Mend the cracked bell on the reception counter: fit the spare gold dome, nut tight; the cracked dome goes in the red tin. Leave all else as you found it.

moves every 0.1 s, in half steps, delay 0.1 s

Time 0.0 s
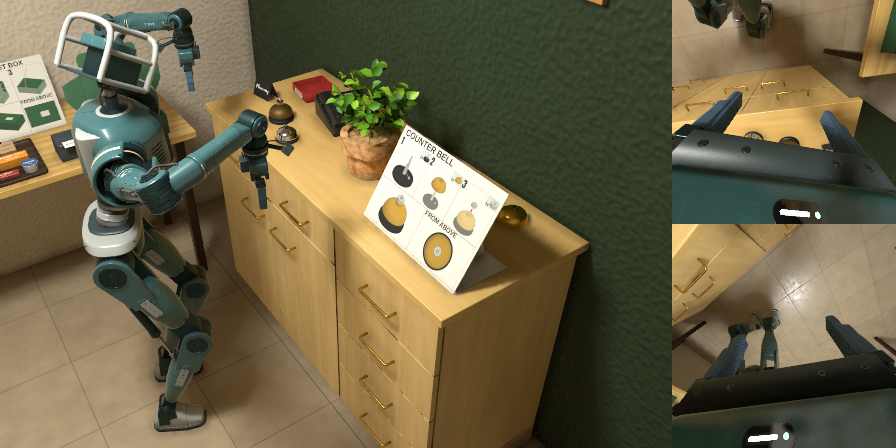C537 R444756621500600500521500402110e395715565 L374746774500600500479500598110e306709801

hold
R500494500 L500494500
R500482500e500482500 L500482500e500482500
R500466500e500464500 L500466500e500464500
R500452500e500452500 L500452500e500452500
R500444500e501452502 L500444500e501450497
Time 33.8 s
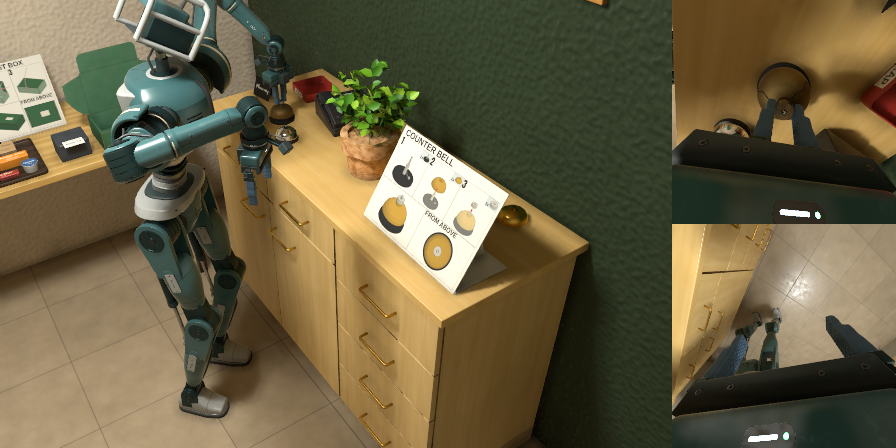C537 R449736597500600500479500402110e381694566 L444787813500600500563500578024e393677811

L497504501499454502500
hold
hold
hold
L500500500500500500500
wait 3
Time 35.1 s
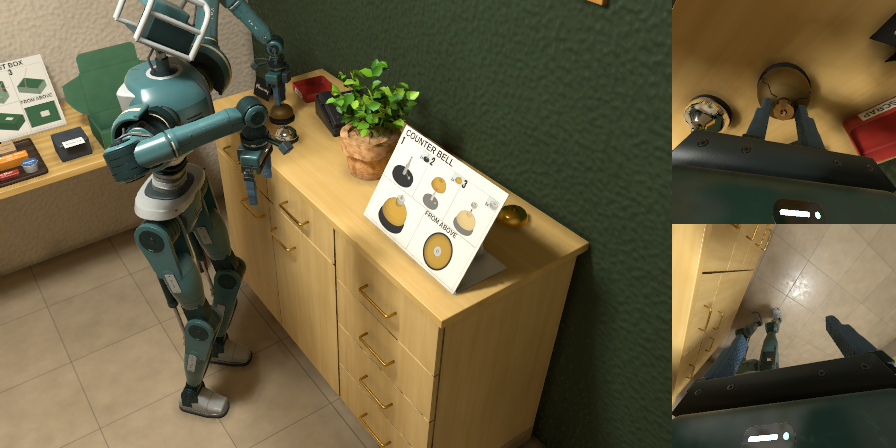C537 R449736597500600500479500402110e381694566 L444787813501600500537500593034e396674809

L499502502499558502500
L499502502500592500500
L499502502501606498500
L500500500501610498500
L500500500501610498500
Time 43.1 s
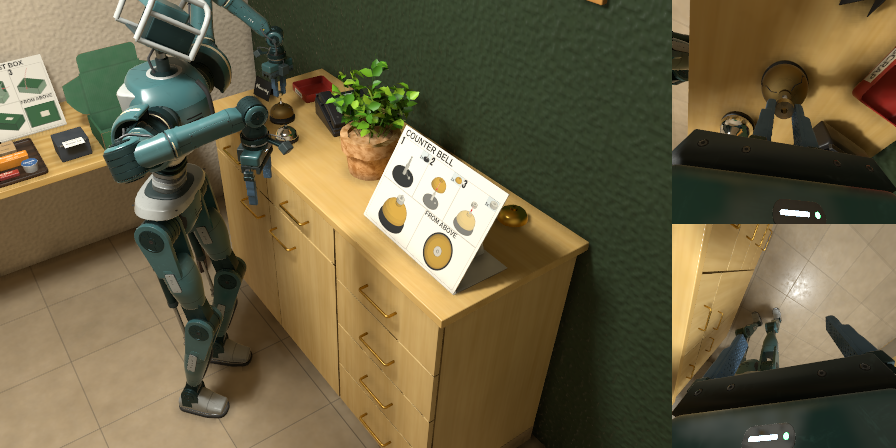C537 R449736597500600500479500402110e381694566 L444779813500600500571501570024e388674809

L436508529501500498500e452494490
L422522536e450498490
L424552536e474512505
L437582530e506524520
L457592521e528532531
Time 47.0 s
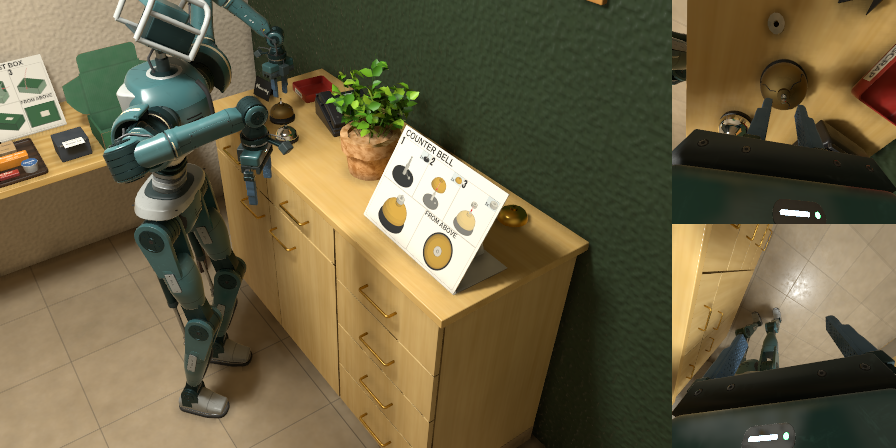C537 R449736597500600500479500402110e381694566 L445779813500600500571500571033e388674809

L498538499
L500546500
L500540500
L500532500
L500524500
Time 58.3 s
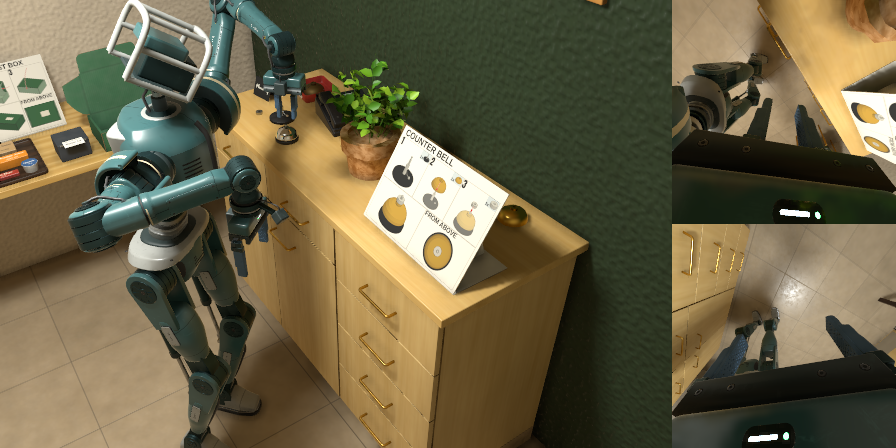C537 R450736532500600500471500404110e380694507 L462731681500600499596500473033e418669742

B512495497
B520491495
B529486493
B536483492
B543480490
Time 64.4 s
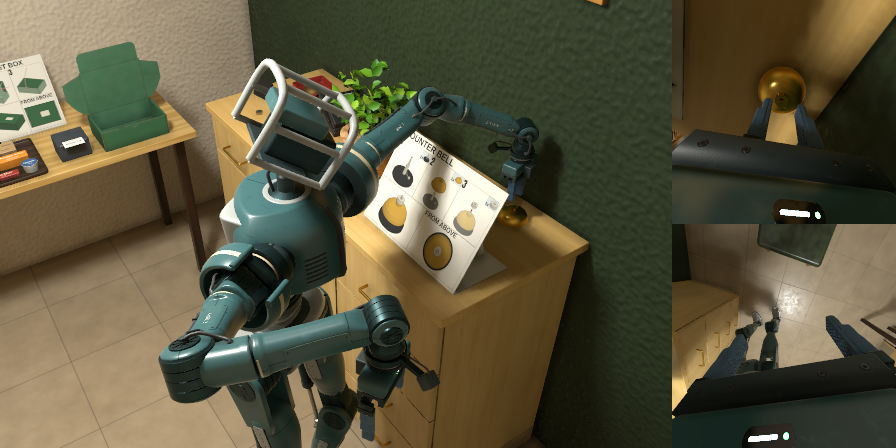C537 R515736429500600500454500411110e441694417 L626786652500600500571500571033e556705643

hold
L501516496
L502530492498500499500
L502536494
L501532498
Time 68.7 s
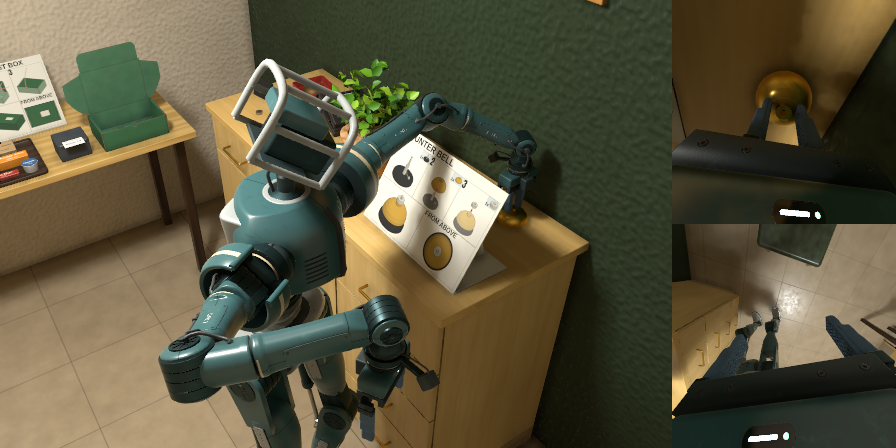C537 R515736429500600500454500411110e441694417 L625795651500600500582500557033e558709641

hold
L501500498
L503500497498500499467
hold
hold
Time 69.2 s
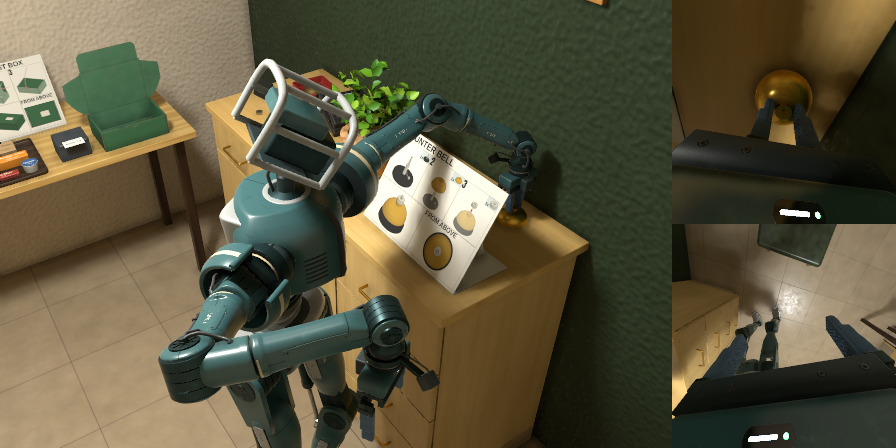C537 R515736429500600500454500411110e441694417 L626795650500600500582500557023e558709641

hold
L500500500
L500484500
L500464500
L500438500500504500500
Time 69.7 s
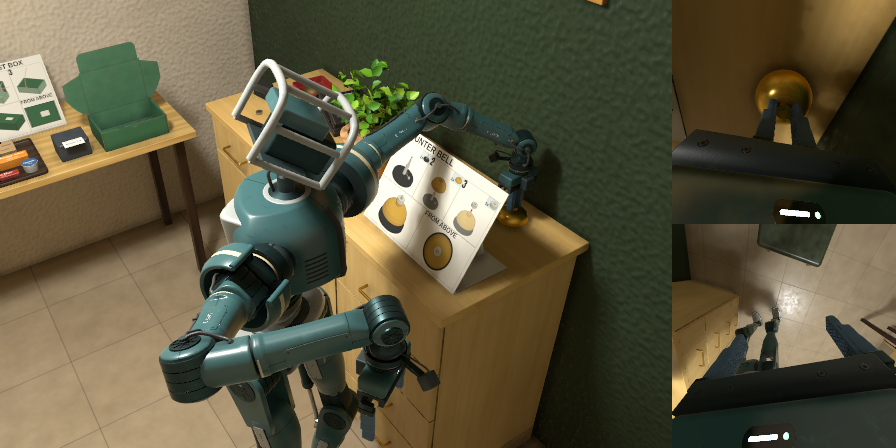C537 R515736429500600500454500411110e441694417 L626793650500600499582500557020e558709641

L500420500502510501500
L501398498502516501500e479466509
L501382498500518500500
L501372498500520500500
L501370498500522500500
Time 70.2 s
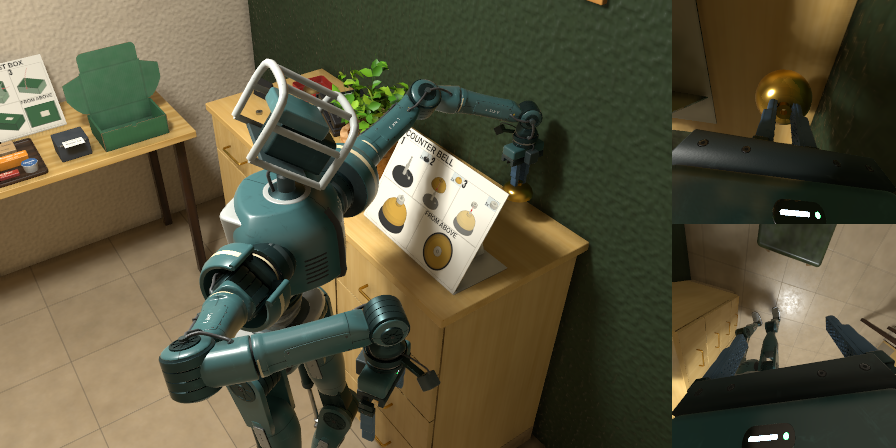C537 R515736429500600500454500411110e441694417 L626769650500600500588500548020e553701644

L502370499500522500500
L502370499500522500500
L502370499502522501500
L500376492502522501500
L490406468500522500500
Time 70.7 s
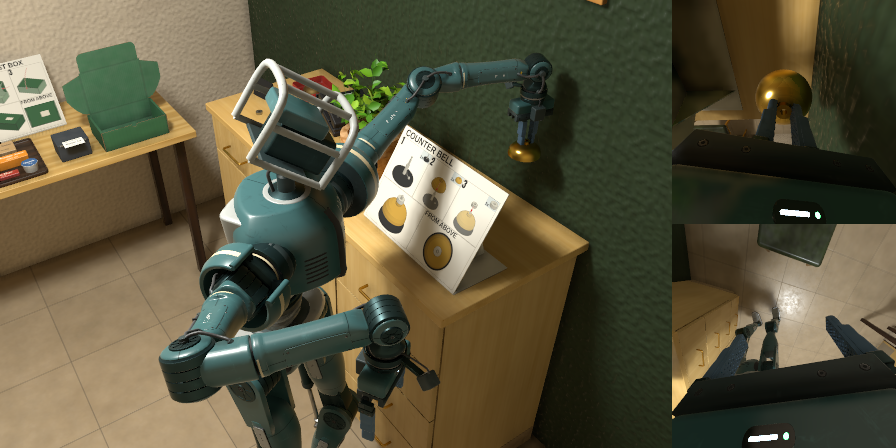C537 R515736429500600500454500411110e441694417 L626735650500600500596500529020e552689638

L477436442500522500500
L453468431500520500500e448472531
L436484426500518500500
L422496424500518500500
L414498415499518502500
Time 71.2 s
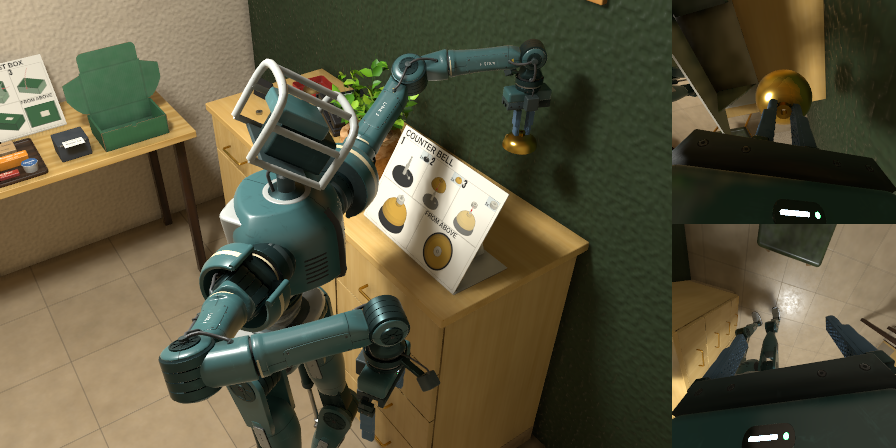C537 R515736429500600500454500411110e441694417 L616723634500600500599500512020e544681639

L407498409499520502500
L405498409499520502500
L405498409498520501500
L408498407498520501500e467498514
L408498407499522502500
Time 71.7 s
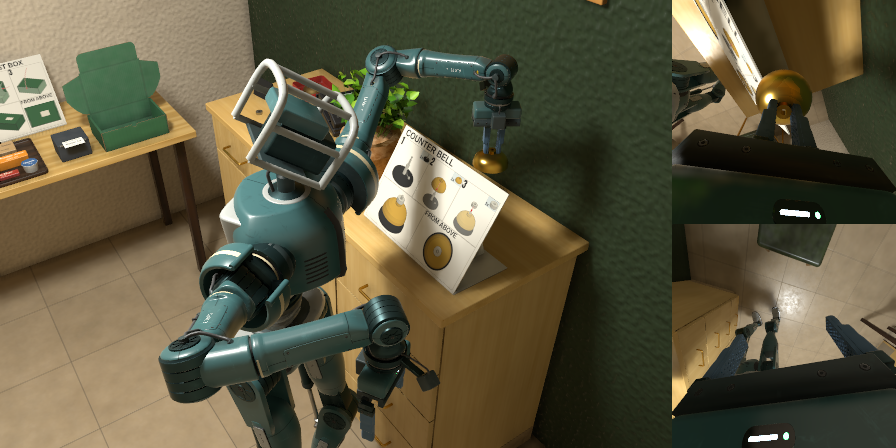C537 R515736429500600500454500411110e441694417 L593722611501600500600499493020e529679647

L408498407499522502500
L406498407498522501500
L406498407498520501500
L409498410499520502500
L414498415499518502500
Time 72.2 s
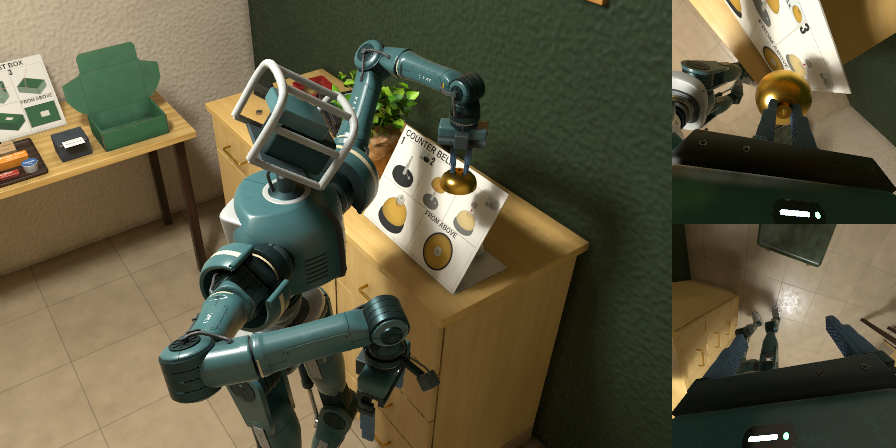C537 R515736429500600500454500411110e441694418 L569721587501600500597499474020e523674646

L428500430497516503500e496474476
L448500448497512503500e509486484
L470500467e515498492
L488500484498502501500
hold
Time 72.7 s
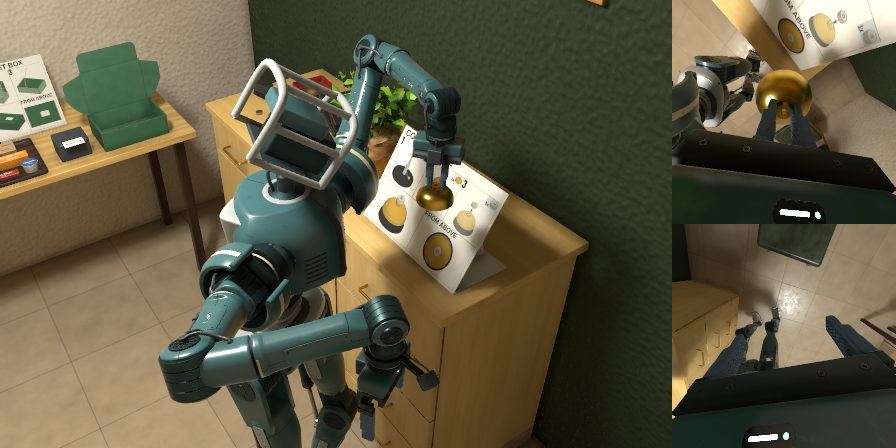C537 R515736429500600500454500411110e441694417 L555721573500600500593500464020e522668641

L500498500
hold
B498501500
B493503502
B485507504
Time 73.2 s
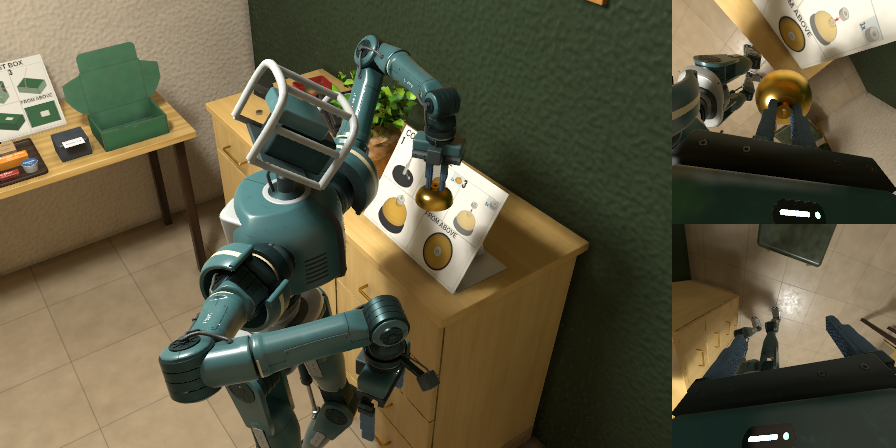C537 R515736429500600500454500411110e441694418 L555721573499600499593500464020e522669641

B477511506
B469515507
B462517509
B456520511
B450523512
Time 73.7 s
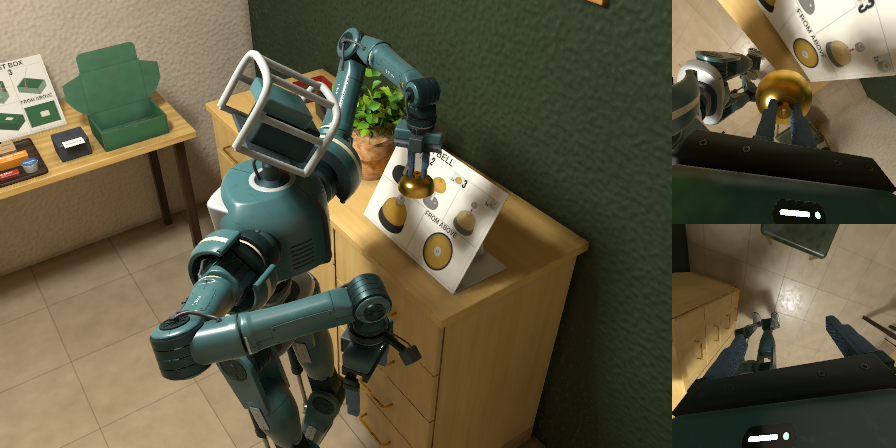C537 R507736446500600500457500410110e433694432 L542721591499600499594500467020e508669658

B444526513
B440527515
B437528516
B435529516
B433531516
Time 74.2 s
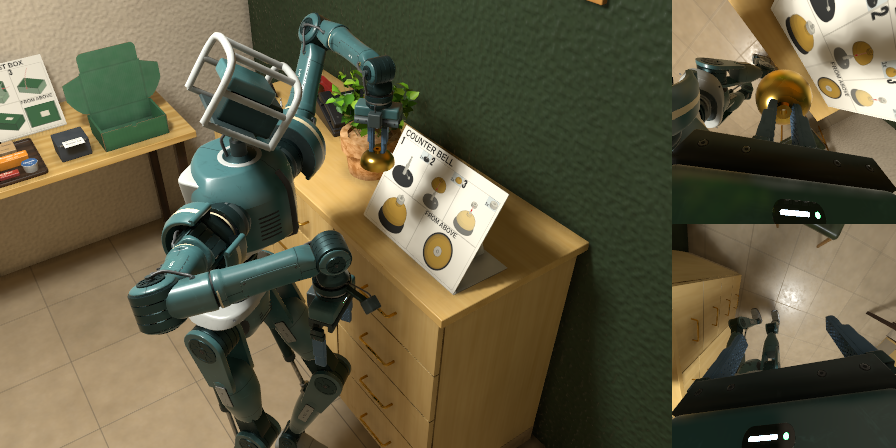C537 R490736475500600500461500408110e418694458 L518721622500600499596500472020e480669687

B433531516
B434530516
B435529516
B438528515
B442526514
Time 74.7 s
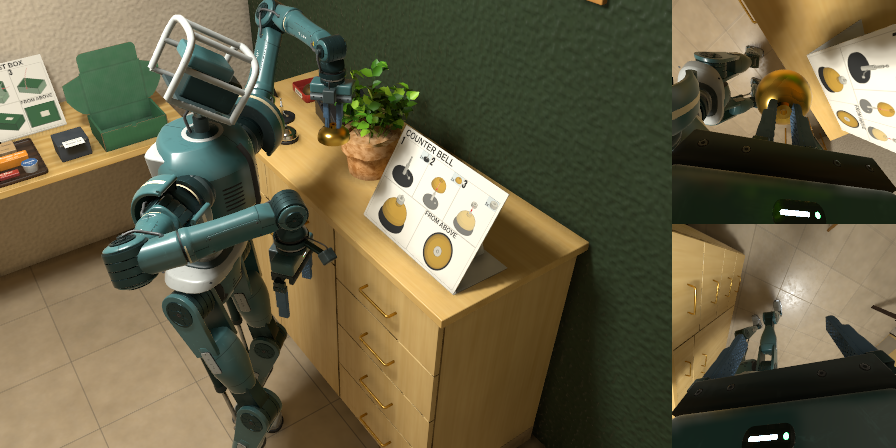C537 R473736504500600500466500406110e403694480 L493721652500600499597500477020e455669712

B447524513
B452522512
B458520510
B465516509
B473513507
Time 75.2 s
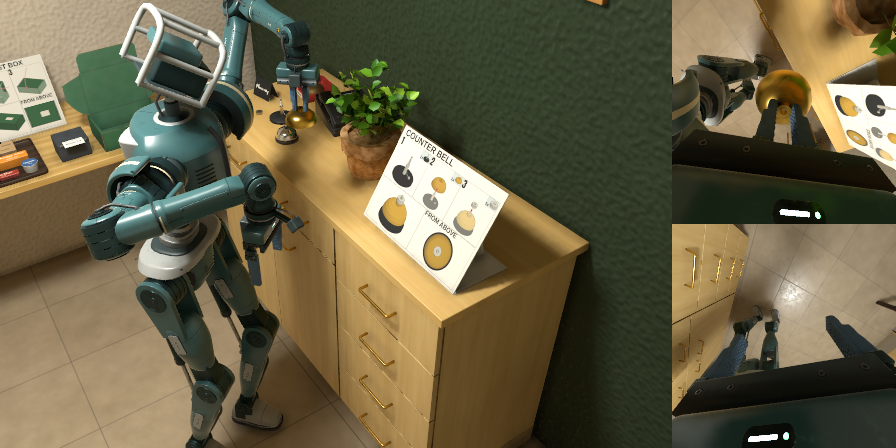C537 R457736526500600500470500405110e388694500 L471721675500600499598500481020e429669735

L502500496502500501500 B480509505
B488506503
hold
B498504501
B497508501
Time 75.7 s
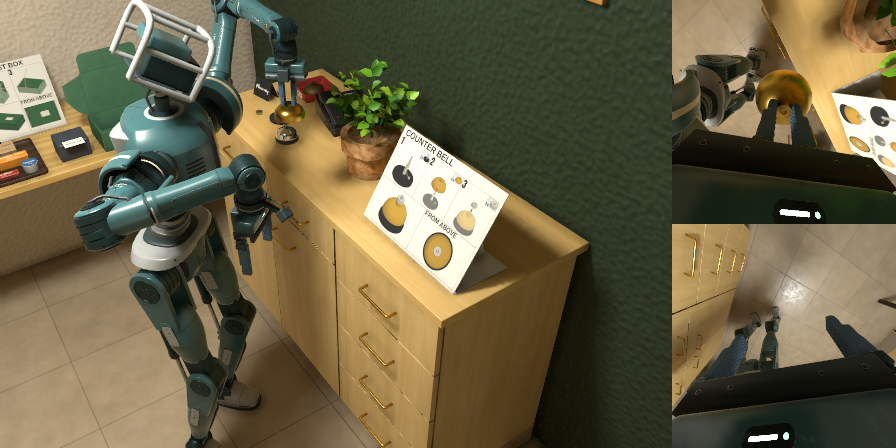C537 R452736533500600500472500404110e383694507 L464721682500600499598500483020e419669742

B494514503
B491520504
B488525505
B487528506
B486531507
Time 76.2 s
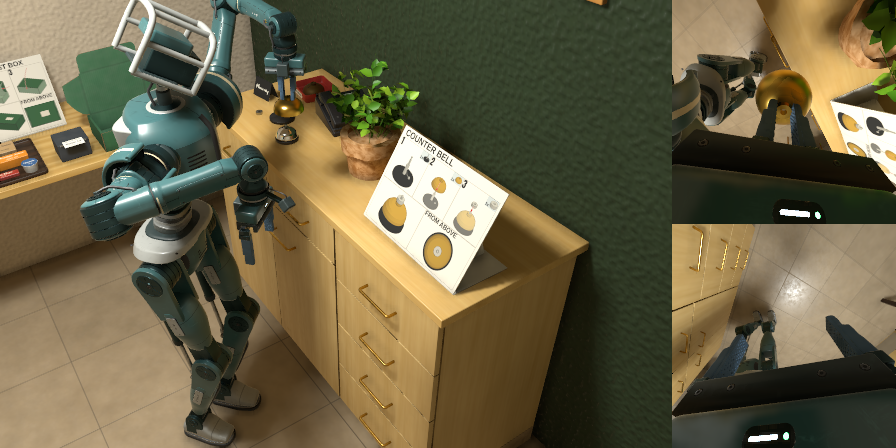C537 R453736546500600500473500404110e383694519 L462721695500600500599500484020e416668754

B484534508
B483537508
B483538508
B483538508
B483537509
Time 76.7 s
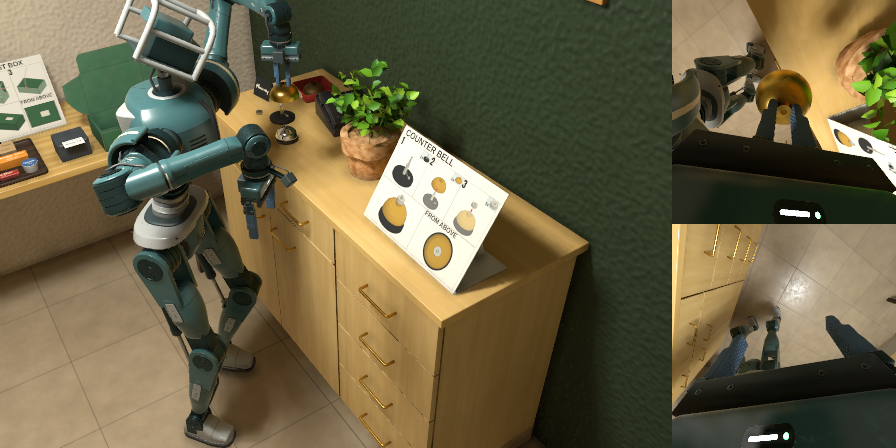C537 R453736566500600500476500403110e384694535 L458721716500600499599500487020e411668771

B483536508
B485534507
B486531507
B488527506
B489524505
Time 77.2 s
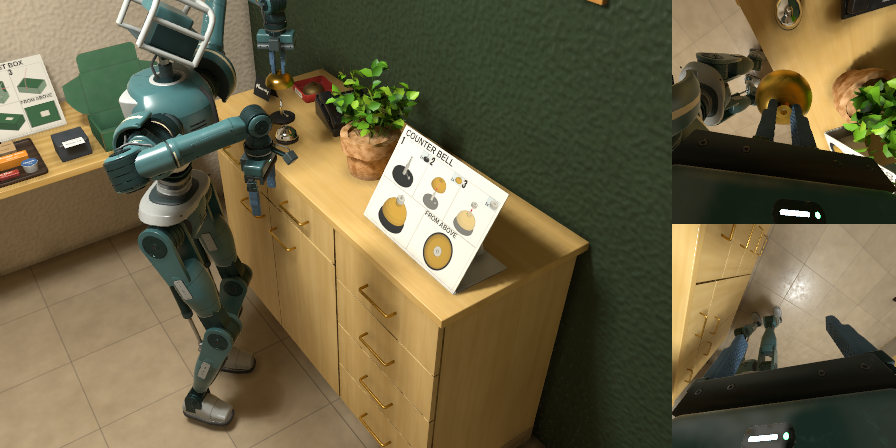C537 R452736589500600500479500402110e384694559 L453721739500600499599500490020e404669795

B491519504
B494514503
B497508502
hold
hold
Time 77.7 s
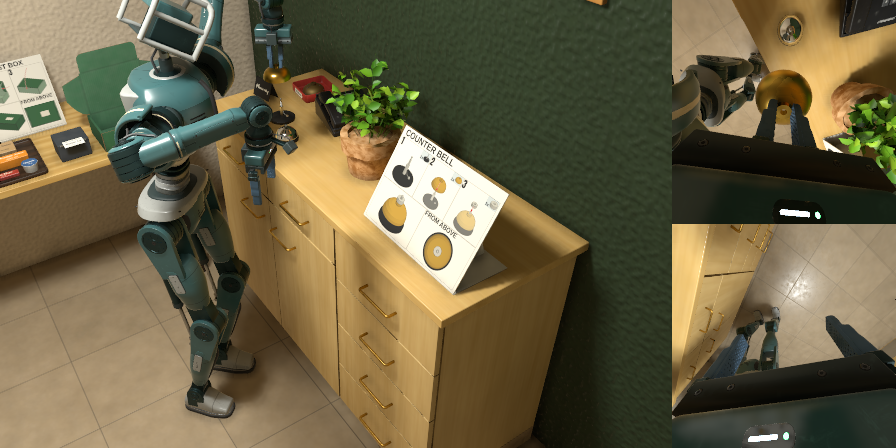C537 R451736597500600500479500402110e384694566 L451721746500600499600500491020e401669803

hold
hold
hold
L498510518500494500500
L496522537500486500500
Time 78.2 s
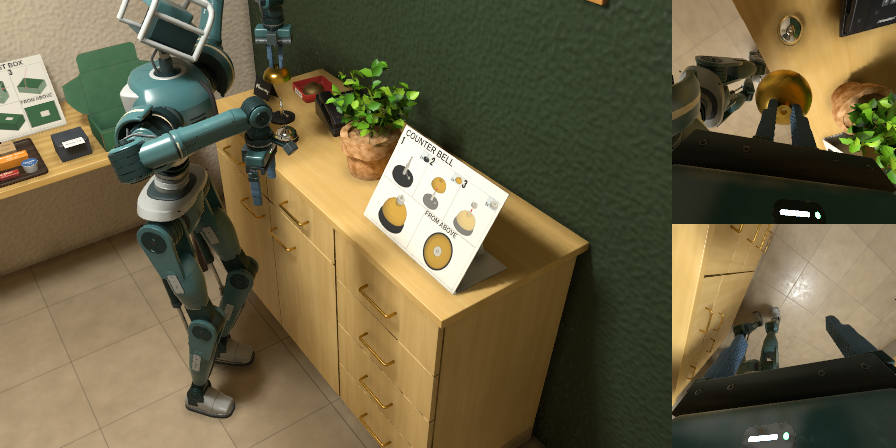C537 R451736596500600500479500402110e384694565 L451721746500600500600500491020e401668802

L494536567500478500500
L492546589500472500500
L489554601500466500500
L489560606503464499500
L490560609503464499500e425550520
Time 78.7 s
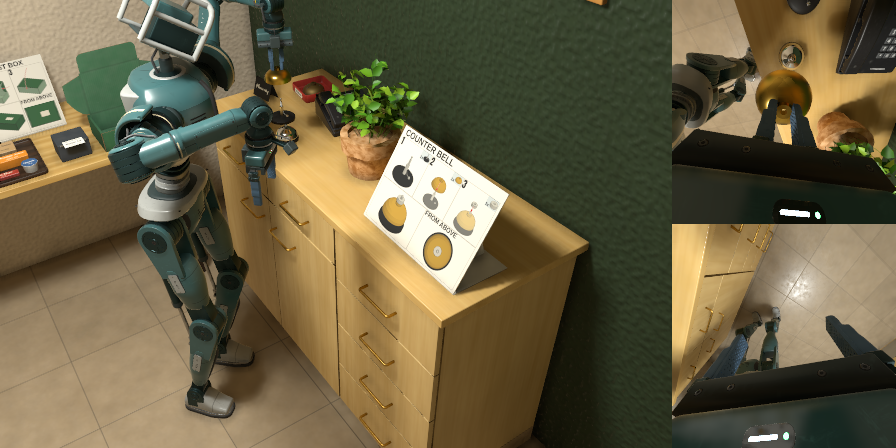C537 R451736597500600500479500402110e384694565 L449733767500600498599501515020e394683814

L491560610503462499500
L490560611503462499500
L490562609503462499500
L492570605500460500500
L492576598500460500500
